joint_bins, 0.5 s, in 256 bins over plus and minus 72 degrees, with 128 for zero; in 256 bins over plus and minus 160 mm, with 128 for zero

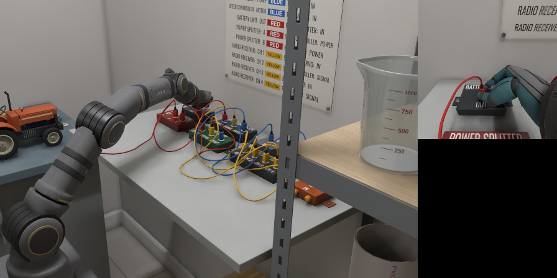R joints -5 39 27 58 -25 30 67, 679 259 40, 26 66 -71, 94 -35 3, 2, tips 16 30 104, 14 50 106, 6 38 53. Torso joints 323. Base. Camera -135 -864 511, 56 73 -39, 80 -61 0

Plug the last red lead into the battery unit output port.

129 127 129 127 129 130 127 35 127 122 129 127 134 127 128 128 132 128 128 128 128
